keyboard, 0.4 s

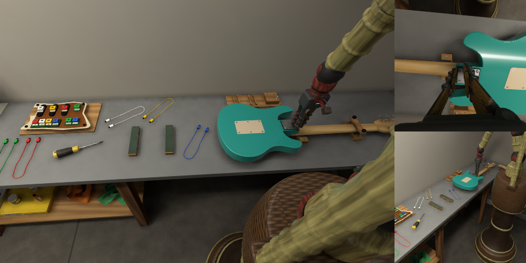R 471 723 626, 0 100 0, -98 0 -20, 18. Base. Camera 832, 2 78 62, 100 -3 0

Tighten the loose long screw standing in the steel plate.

> d2 w2 q51
